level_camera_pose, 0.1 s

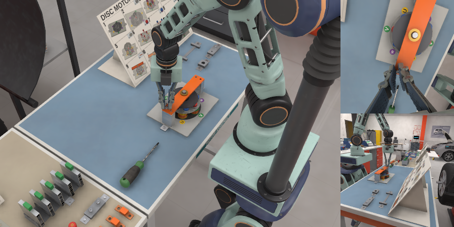R -3 942 891, 0 100 0, 100 0 -4, 9. Base. Camera 1039, 1 75 67, 100 -1 0
R499736473500600500600500496009 B500500500

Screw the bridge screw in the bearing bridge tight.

R499736473500600499600500491000
